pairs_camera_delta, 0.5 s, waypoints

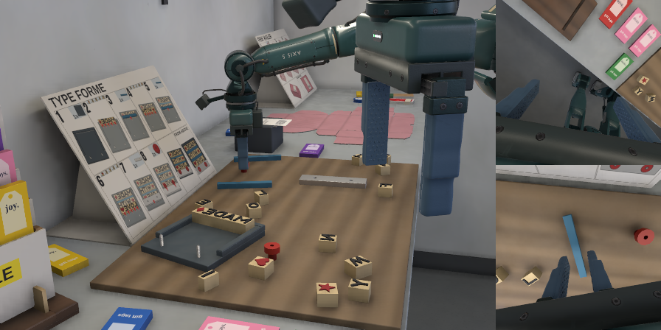R -10 -8 1232, 4 95 30, 0 -30 96, 28. L 122 5 447, 3 95 30, -14 -29 95, 110. Base. Camera 430, -3 -95 -30

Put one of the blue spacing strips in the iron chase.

R: position x=+2 y=+34 z=+5 rotation rx=+0.0 ry=-0.5 rz=-0.2 | L: position x=+0 y=+0 z=+0 | base forward=+0 left=+0 turn_left=+0.0
